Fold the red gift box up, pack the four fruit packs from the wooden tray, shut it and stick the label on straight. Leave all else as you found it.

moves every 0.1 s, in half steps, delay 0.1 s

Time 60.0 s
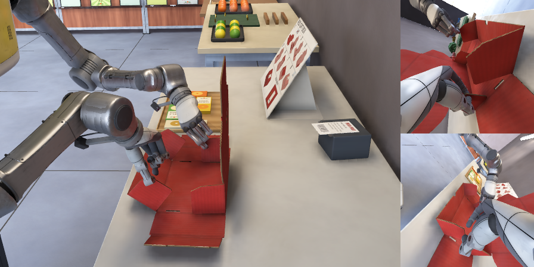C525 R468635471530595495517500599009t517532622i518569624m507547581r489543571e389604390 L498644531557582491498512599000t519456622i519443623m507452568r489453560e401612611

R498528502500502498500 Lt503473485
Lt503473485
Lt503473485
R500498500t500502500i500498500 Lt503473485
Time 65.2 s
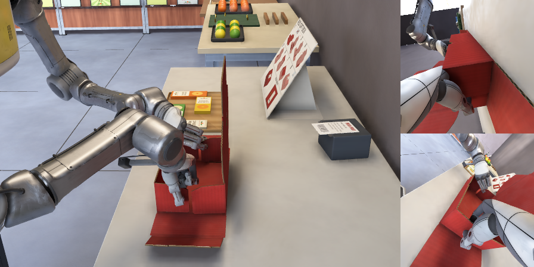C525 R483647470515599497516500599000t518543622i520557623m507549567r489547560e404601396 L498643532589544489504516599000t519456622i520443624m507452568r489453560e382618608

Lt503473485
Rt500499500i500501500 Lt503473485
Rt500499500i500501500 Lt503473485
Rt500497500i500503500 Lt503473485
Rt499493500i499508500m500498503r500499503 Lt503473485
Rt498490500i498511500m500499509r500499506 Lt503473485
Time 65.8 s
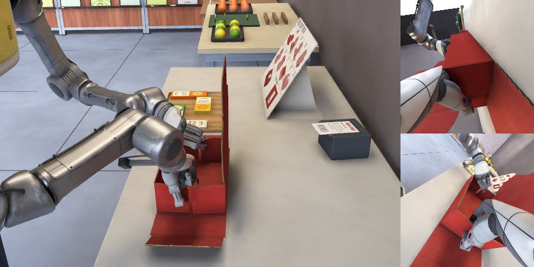C525 R483647470515599497516500599000t518538622i520562623m507548567r489546561e403601396 L498643531589544489505516599000t519456622i520443624m507452568r489453560e382618608

Rt499493500i499508500m500499509r500499506 Lt503473485
Rm499500514r500499506 Lt503473485
Rm499500512r500498505 Lt503473485
R494504500t499498500i499503500m499501513 Lt503473485
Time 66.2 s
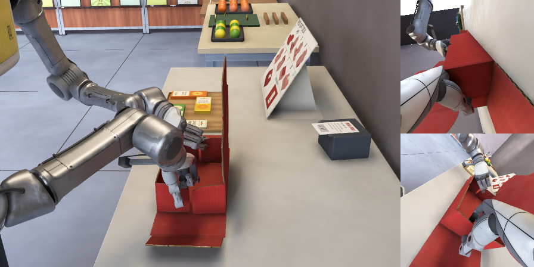C525 R483646470515599498516500599010t517532622i518570623m507546575r489545568e404601396 L498643531589544489505516599000t519456622i520443624m507452568r489453560e382618608

R494480500t499495500i499505500m500502510r500499502 Lt503473485
R496452498t499498500i499502500m500503509 Lt503473485
R500434494500500500500t499496500i499503500m500501504 Lt503473485
R501432486502500502500m500501497e513478485 Lt503473485
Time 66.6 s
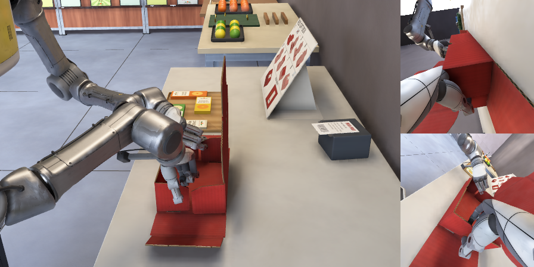C525 R483638469515599497516500599017t516528622i517574623m506548587r489544571e405598393 L498643531589544489505516599000t519456622i520443624m507452568r489453560e382618608

R500448468504500506500t499494500i499505500 L498504502t503473485
R503466448507500510500t499494500i499506500m500500496 Lt503473485
R506486424509500514500m500499498 Lt503473485
R507502407511500515500i500502500m500499498 Lt503473485
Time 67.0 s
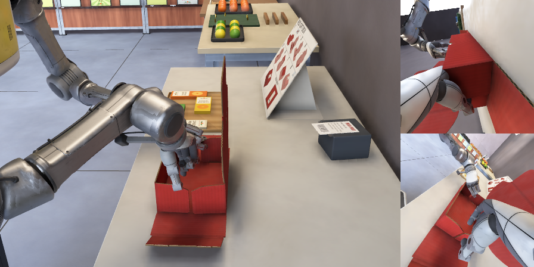C525 R484630462511599501516498599026t515522622i517580623m506548583r489544571e405593387 L498643532589544489505516599000t519456622i520443624m507452568r489453560e382618608

R503518402511500513500m500499498 Lt503473485
R501532402511500509500 Lt503473485
R497546408510500505500 Lt503473485
R496550418510500503500 Lt503473485
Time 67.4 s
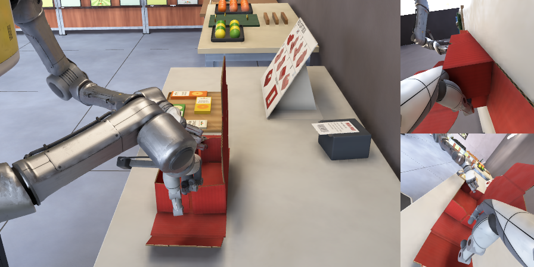C525 R484635442503600509517491598027t515521622i517581623m506547581r489544571e400589381 L498643532589544489505516599000t519456622i520443624m507452568r489453560e382618608

R495534448 Lt503473485
R497512482 Lt503473485
R500500500 Lt503473485
Lt503473485
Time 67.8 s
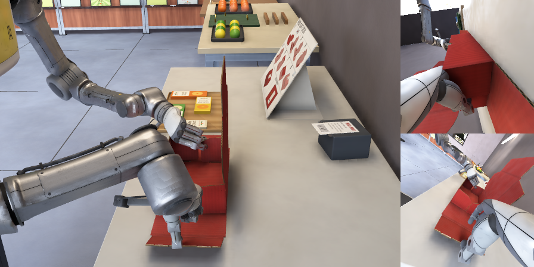C525 R484641433502599513517487598027t515521622i517581623m506547581r489544571e398589380 L498643532589544489505516599000t519456622i520443624m507452568r489453560e382618608

R498504502500500500500 Lt503473485
R498526498508500498500 L498502502t503473485
R498550498516500497500 L498500502t503473485
R499550510522500497500 Lt503473485
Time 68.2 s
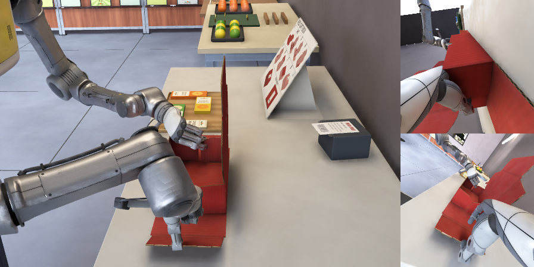C525 R484646433503598518517482597027t515521622i517581623m506547581r489544571e397592381 L498643532589544489505516599000t519456622i520443624m507452568r489453560e382618608

R499534526526500495500 Lt504473485
R502512540524500495500 Lt504473485
R500496546522500495500 Lt504473485
R501482548522500497500 Lt504473485
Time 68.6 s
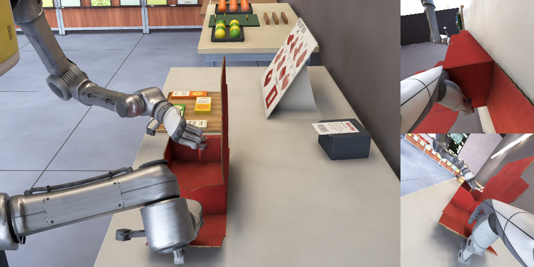C525 R484650439505594533516467593027t515521622i517581623m506547581r489544571e396598387 L498643532589544489505516599000t519456622i520443624m507452568r489453560e382618608

R500472546520500497500 Lt504473485
R502454546506500498500 Lt504473485
R502438544488500501500 Lt504473485
R505428550474500503500 Lt504473485
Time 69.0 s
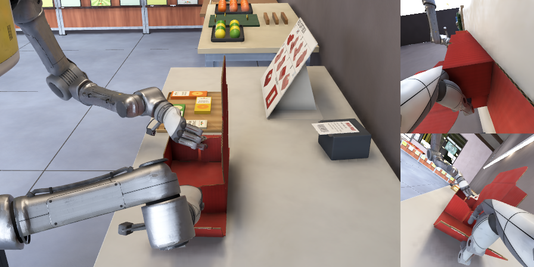C525 R485642449506592538515461591029t515519622i517581623m506547581r489544571e397598387 L498643532589544489505516599000t519456622i519443624m507452568r489453560e382618608

R503430560466500506500 Lt504473485
R506436572462500506500 Lt504473485
R506446582462500506500t501503500 L498502500t504473485
R505460590464500506500 Lt504473485
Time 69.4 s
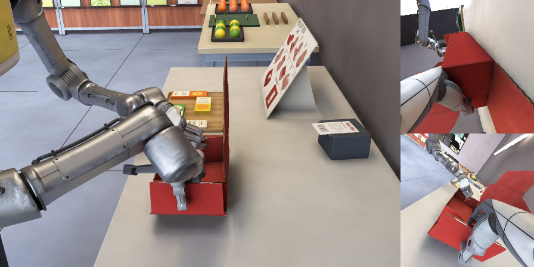C525 R486631460503599517516483597030t514518622i517581623m506547581r489544571e409591388 L498643532589544489504516599000t519456622i519443624m507452568r489453560e382618608

R505476592466500506500 Lt504473485
R505494590470500506500t501505500 Lt504473485
R504504574478500503500 Lt504473485
R499500512496500500500t501507500r500499501 Lt504473485
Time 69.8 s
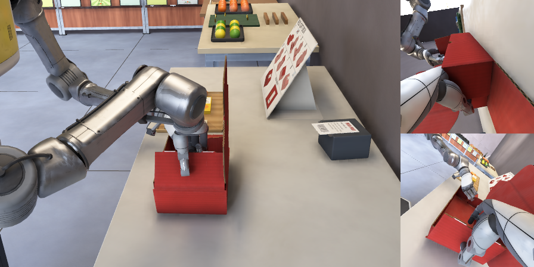C525 R487627477498600494516507598032t514516622i517581623m506547581r489544571e423589399 L498643532589544489504516599000t519456622i519443624m507452568r489453560e382618608

R493494442514500497500t502508500e460506460 Lt504473485
R491500398528500495500t502509500 Lt504473485
R488508392534500494500 Lt504473485
R491514402532502496500t501504499 Lt504473485
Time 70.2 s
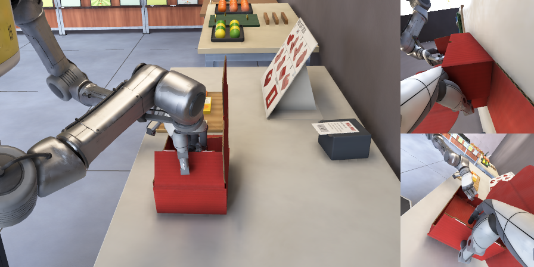C525 R487626467501600503516497599025t515523623i517581623m506547581r489543572e412590389 L498643532589544489504516599000t519456622i519443624m507452568r489453560e382619608

R492512416528502497500t500500499 Lt504473485
R494492430520500497500t500496500r500500499 Lt504473485
R495468440514500497500t499495500 Lt504473485
R499448444512500495500 Lt504473485
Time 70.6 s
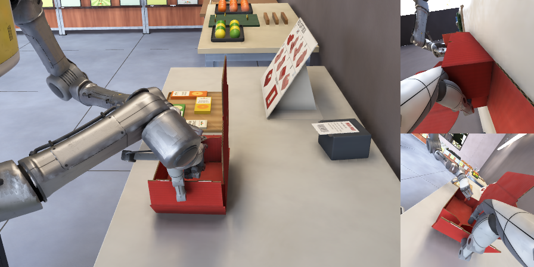C525 R485625450504598521516478596026t515522622i517581623m506547581r489543571e402588381 L498643532589544489505516599000t519456622i519443624m507452568r489453560e382618608

R501440442512498491500 Lt504473485
R507438438513498483500 Lt504473485
R513446437515498479500 Lt504473485
R508466458511498485500 Lt504473485
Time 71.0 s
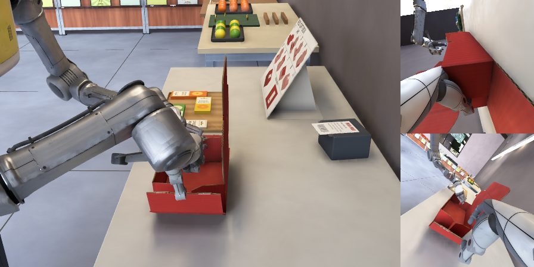C525 R487613437514594531512468594028t515521622i517581623m506547581r489543571e397584375 L498643532589544489505516599000t519456622i519443624m507452568r489453560e382618608

R503486484 Lt504473485
Lt504473485
Lt504473485
Lt504473485
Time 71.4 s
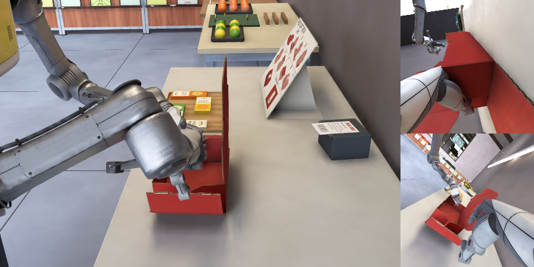C525 R488612435516593533511465593028t515521622i517581623m506547581r489543571e397584375 L498643532589544489505516599000t519456622i519443624m507452568r489453560e382618608

Lt504473485
Lt504473485
R500498502 Lt504473485
Lt504473485
Lt504473485
Lt504473485
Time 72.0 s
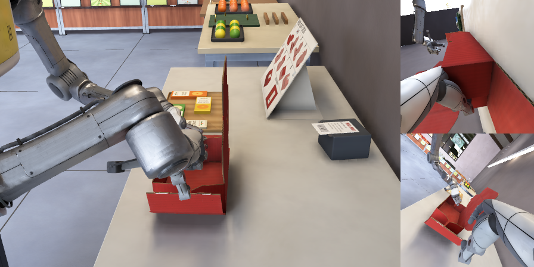C525 R488612435516593533511465593028t515520622i517581624m506547581r489543571e397584375 L498643532589544489505516599000t519456622i519443624m507452568r489453560e382618608

Lt504473485
Rt500499501i500501501 Lt504473485
Rt499495507i501508508m500501512r500499505 Lt504473485
Rt496484512i503520512m499510534r499502528 Lt504473485
Rt495475510i505526509m499540550r498523552 Lt504473485
Rt496477504i507518504m500556541r497562552 Lt504473485
Rm501547519r499562531 Lt504473485
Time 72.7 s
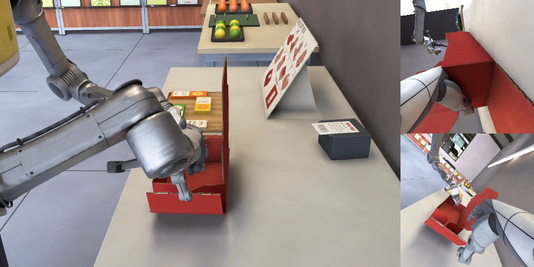C525 R488612435516593533511465593072t510500635i520606636m505570626r488553614e397584375 L498643532589544489505516599000t519456622i519443624m507452568r489453560e382618608

R498498502t499493498i503504499m501526502r502541507 Lt504473485
Rm501514499r502519498 Lt504473485i506525482
Lt504473485
Lt504473485
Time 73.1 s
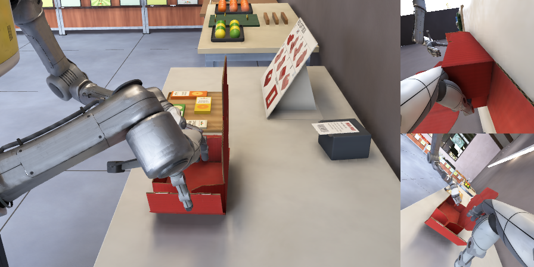C525 R488612435516593533511465593104t509490633i525612635m507610635r489610631e397584375 L498643532589544489505516599000t519456622i520443624m507452568r489453560e382618608

Rt500501500i500499500m500499500r500499500 Lt504473485
R493506486504500500500t501507501i500493501m500495500r500495500 L498500500500500496500t504473485
R486516461510498497500t502511501i500490501m500492500r500491500 L498500500500500494500t504473485
R481526443514498497500t502512501i500489500m500490500r500490500 Lt504473485
